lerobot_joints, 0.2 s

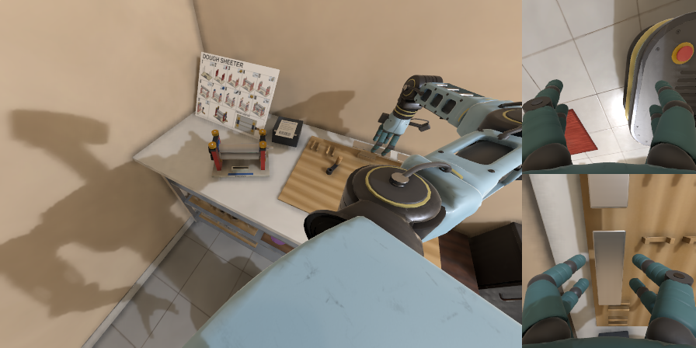R joints 79 117 -94 68 -80 79 22, 145 -742 893, 0 0 -100, -31 95 0, 57, tips 18 -37 131, 19 37 131, -19 36 131, -19 -36 131. L joints -13 22 -45 43 -163 19 -57, 92 290 374, 0 0 -100, 0 -100 0, 112, tips 19 66 131, 19 -66 131, -19 -66 131, -19 66 131. Torso joints 661. Base. Head -44 52. Camera 104 -55 1355, 45 -43 -78, -70 -72 0
{"right_j1.pos": 79.5, "right_j2.pos": 116.9, "right_j3.pos": -93.9, "right_j4.pos": 67.9, "right_j5.pos": -80.4, "right_j6.pos": 79.3, "right_j7.pos": 22.2, "right_grip.pos": 51, "right_thumb_x.pos": 18.4, "right_thumb_y.pos": -36.7, "right_thumb_z.pos": 130.9, "right_index_x.pos": 18.6, "right_index_y.pos": 37.0, "right_index_z.pos": 130.8, "right_middle_x.pos": -18.6, "right_middle_y.pos": 36.4, "right_middle_z.pos": 130.7, "right_ring_x.pos": -18.6, "right_ring_y.pos": -36.5, "right_ring_z.pos": 131.1, "left_j1.pos": -13.4, "left_j2.pos": 22.2, "left_j3.pos": -45.2, "left_j4.pos": 42.8, "left_j5.pos": -162.7, "left_j6.pos": 18.5, "left_j7.pos": -57.4, "left_grip.pos": 100, "left_thumb_x.pos": 18.6, "left_thumb_y.pos": 66.1, "left_thumb_z.pos": 131.0, "left_index_x.pos": 18.6, "left_index_y.pos": -66.1, "left_index_z.pos": 131.0, "left_middle_x.pos": -18.6, "left_middle_y.pos": -66.1, "left_middle_z.pos": 131.0, "left_ring_x.pos": -18.6, "left_ring_y.pos": 66.1, "left_ring_z.pos": 131.0, "t1.pos": 661.0, "forward.pos": 0.0, "left.pos": 0.0, "turn_left.pos": 0.0, "pan.pos": -44.3, "tilt.pos": 51.5}

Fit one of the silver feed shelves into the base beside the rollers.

{"right_j1.pos": 79.9, "right_j2.pos": 116.2, "right_j3.pos": -96.6, "right_j4.pos": 67.8, "right_j5.pos": -79.7, "right_j6.pos": 77.0, "right_j7.pos": 22.4, "right_grip.pos": 52, "right_thumb_x.pos": 18.4, "right_thumb_y.pos": -36.9, "right_thumb_z.pos": 130.9, "right_index_x.pos": 18.6, "right_index_y.pos": 37.4, "right_index_z.pos": 130.8, "right_middle_x.pos": -18.6, "right_middle_y.pos": 36.7, "right_middle_z.pos": 130.7, "right_ring_x.pos": -18.6, "right_ring_y.pos": -36.6, "right_ring_z.pos": 131.1, "left_j1.pos": -13.4, "left_j2.pos": 22.2, "left_j3.pos": -45.2, "left_j4.pos": 42.8, "left_j5.pos": -162.8, "left_j6.pos": 18.5, "left_j7.pos": -57.4, "left_grip.pos": 100, "left_thumb_x.pos": 18.6, "left_thumb_y.pos": 66.1, "left_thumb_z.pos": 131.0, "left_index_x.pos": 18.6, "left_index_y.pos": -66.1, "left_index_z.pos": 131.0, "left_middle_x.pos": -18.6, "left_middle_y.pos": -66.1, "left_middle_z.pos": 131.0, "left_ring_x.pos": -18.6, "left_ring_y.pos": 66.1, "left_ring_z.pos": 131.0, "t1.pos": 661.0, "forward.pos": 0.1, "left.pos": 0.0, "turn_left.pos": 0.0, "pan.pos": -44.3, "tilt.pos": 51.5}
